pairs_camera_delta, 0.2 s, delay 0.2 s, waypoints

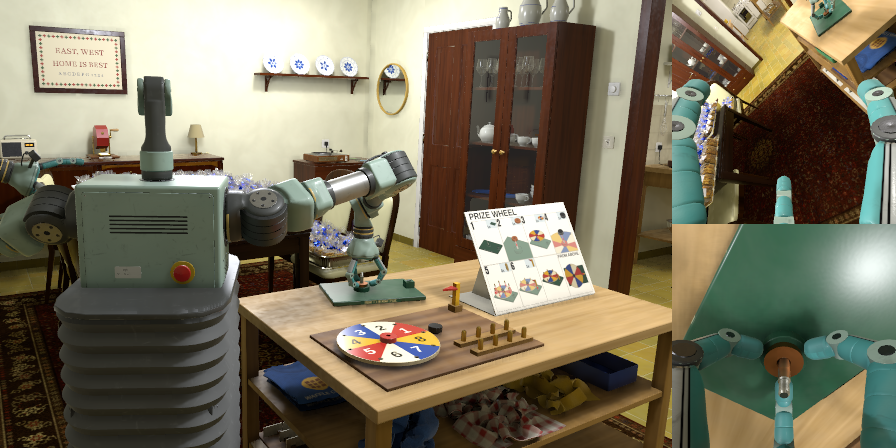R 77 183 1771, -2 98 21, 39 20 -90, 42, tips 0 -30 133, 25 14 133, -25 14 132. L -723 -93 1623, 81 27 52, 40 40 -82, 142, tips 0 82 147, 71 -41 147, -71 -41 147. Base. Camera 572, 2 -98 -20

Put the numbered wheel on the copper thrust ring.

R: position x=+1 y=-43 z=-13 rotation rx=-0.6 ry=+0.0 rz=+0.2 grip=+6 thumb thumb_x=+0 thumb_y=-3 thumb_z=+1 index index_x=+3 index_y=+2 index_z=+0 middle middle_x=-3 middle_y=+2 middle_z=+1 | L: position x=+0 y=+0 z=+0 rotation rx=-0.1 ry=+0.0 rz=-0.1 | base forward=+0 left=+1 turn_left=+0.0
